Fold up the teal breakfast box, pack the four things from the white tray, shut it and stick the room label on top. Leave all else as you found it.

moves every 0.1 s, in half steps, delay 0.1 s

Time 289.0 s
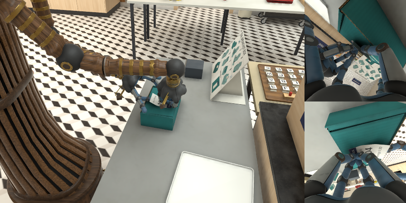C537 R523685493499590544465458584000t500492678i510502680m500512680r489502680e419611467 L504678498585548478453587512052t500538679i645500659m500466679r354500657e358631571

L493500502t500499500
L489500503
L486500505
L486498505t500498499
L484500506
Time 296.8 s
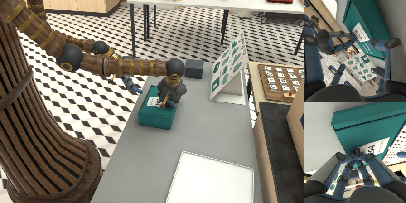C537 R521684494499590544466459584000t500492678i511502680m500512680r489501680e418613467 L493666517581549468447585497110t500565679i645500659m500435679r354500657e343628586

R443480511 L505486597511508507500
R433480517 L507486597512508508500
R430494520 L511488598514508508500i502500498
R434508521502498501500 L513490597514510510500
R454518517 L516490595513510512500e523498521
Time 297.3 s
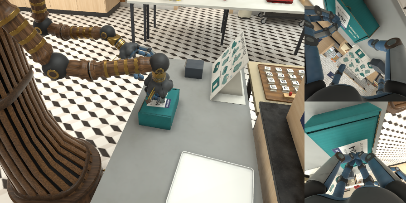C537 R504682499500590543465459584001t500491678i511501680m500511679r489501680e400622466 L496663545574559468441580512110t500565679i644500659m500435679r354500657e344626597

R477520510 L516492595516508511500e527500516
R490514514t500505497i489499493m500490494r511499494 L516492593516508511500e528502503
R492506521t500501499i493499497m500494497r506500497 L513492590514508510500
R498500524t500503498i491499495m500492495r509499495 L510490577512508509500
R505500520t500506497i486499493m500487493r513499493 L507492560511506507500
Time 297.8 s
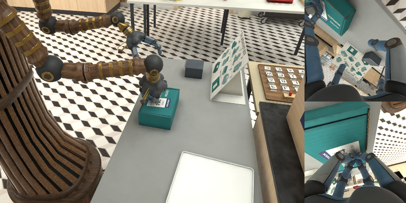C537 R502685504499590544465459584002t500490678i511501680m500512680r488501680e398623466 L500662570565570470435571527110t500565679i644500659m500435679r354500657e351627599

R523502508t500508496i485499491m500486492r515499491 L504496532
R539502494i485499491e542478520
R552502485
R554502484 L499500498
R555502482
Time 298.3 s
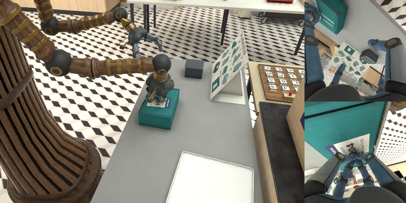C537 R512685504499590544465458584000t500492678i510502680m499512679r489501680e409617470 L500661574563572471435570530110t500565679i644500659m500435679r354500657e353627597

R549504478
R528504466
R506504454
R489506449
R475506454
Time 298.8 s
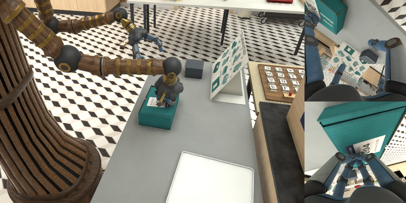C537 R519685495499590544465458584000t500493677i510503680m499512680r489501680e415614467 L501662574563572471435570529110t500565679i644500659m500435679r354500657e352627598

R459506474
R447504496
R440504509
R439504512
R443502511
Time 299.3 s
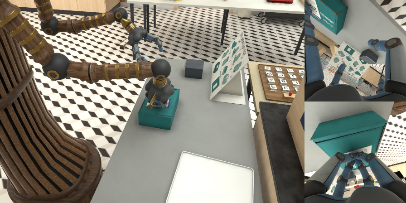C537 R506685493500590544465459584000t500492678i511502680m499511679r489501680e401622464 L500661574563572471435570529110t500565679i644500659m500435679r354500657e353627598

R449500511
R468488504
R485478500
R496484499r515499492
R499494498
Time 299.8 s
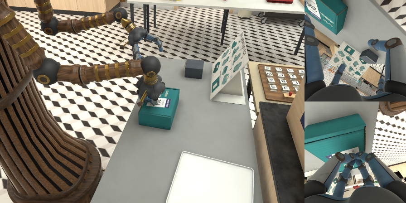C537 R499682495500590544465459584000t500491678i511501680m499511679r489501680e395624463 L501661574563572471435570529110t500565679i644500659m500435679r354500657e353627598

hold
hold
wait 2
Rt500501499i493499497m500494497r506500497
R499500498i494499497m500495497e504498509 L497496497
hold
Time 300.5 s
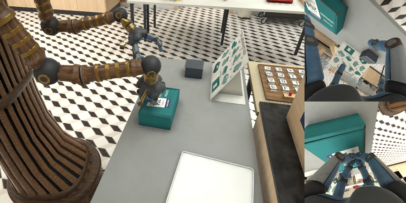C537 R499682495499590544465459584002t500490679i511501680m500512680r488500680e395624463 L500661574564572471435570529110t500565679i644500659m500435679r354500657e352627598

Ri493500496
R497498497
Rr506500496
R496486491t500499499i497500497m500497498r503500497
R496464478500502500500t500488500i509500499m500509499r491501499
R492452461501508498500t500476501i523500500m500522500r478501500
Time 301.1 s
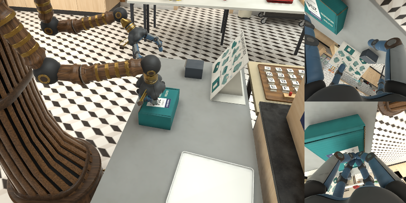C537 R499678493500590544466459584006t500487678i513501679m499513679r487500679e395625463 L500661574563572471435570529110t500565679i644500659m500435679r354500657e352627598

R486450446502516499500t500474501i526501500m500526500r474501500
R480456437502524499500i521500500r480500500
R478464430502530499500
R476470427503534497500m500504500
R476476427503536497500i501500500r499499500
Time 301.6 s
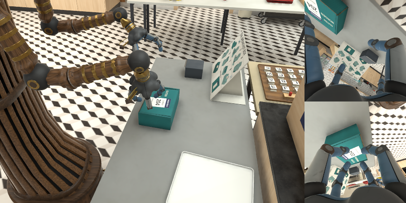C537 R494667475513589543486458590057t500462679i538501679m499538679r462501679e384628455 L500661574563572471435570529110t500565679i644500659m500435679r354500657e352627598

R478480430505536497500t500501500i499499500m501500500r500499500
R478480430505536497500i499499500
R479480434503534497500
R479482438503532497500
R482486445503528497500
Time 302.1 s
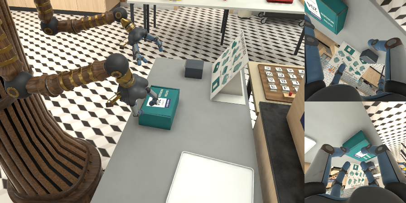C537 R489662457530587539515455588056t500463679i538500679m500538679r462500679e370631446 L500661574563572471435570529110t500565679i644500659m500435679r354500657e353627598

R483488454502522499500
R489492470501516498500
R495496488
R497498497500500500500
hold
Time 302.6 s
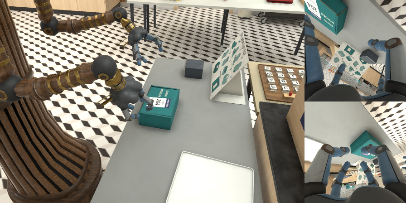C537 R487660450535587536525455586056t500463679i538500679m500538679r462500679e365631443 L500661574563572471435570530110t500565679i644500659m500435679r354500657e353627597

hold
hold
hold
hold
hold
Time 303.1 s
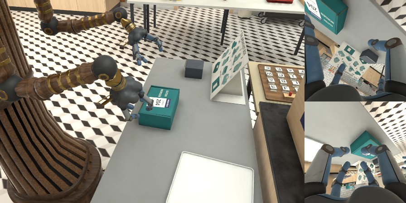C537 R487660450535587536525455586056t500463679i538500679m500538679r462500679e365631443 L500661574564572471435570530110t500565679i644500659m500435679r354500657e353627598

hold
hold
hold
